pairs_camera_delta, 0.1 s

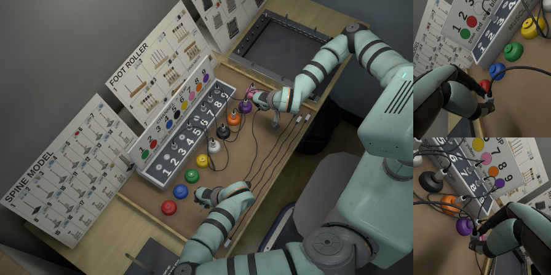R 188 -106 1342, 14 26 96, -80 -54 26, 2, tips 13 28 104, 14 48 105, 6 38 54. L -10 210 1212, -9 57 82, 87 45 -22, 1, tips 12 -29 104, 14 -48 105, 6 -37 55. Base. Camera 1273, -5 -44 -90

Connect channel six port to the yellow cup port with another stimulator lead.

R: position x=-40 y=-3 z=-17 rotation rx=-7.3 ry=-4.6 rz=+3.7 grip=-2 thumb thumb_x=+1 thumb_y=+14 thumb_z=-5 index index_x=+2 index_y=-13 index_z=-5 middle middle_x=+0 middle_y=+0 middle_z=-1 | L: position x=-2 y=-37 z=+1 rotation rx=+8.1 ry=+3.1 rz=-3.1 grip=-1 thumb thumb_x=+1 thumb_y=-14 thumb_z=-4 index index_x=+2 index_y=+13 index_z=-5 middle middle_x=+0 middle_y=+0 middle_z=-1 | base forward=+0 left=+0 turn_left=+0.0
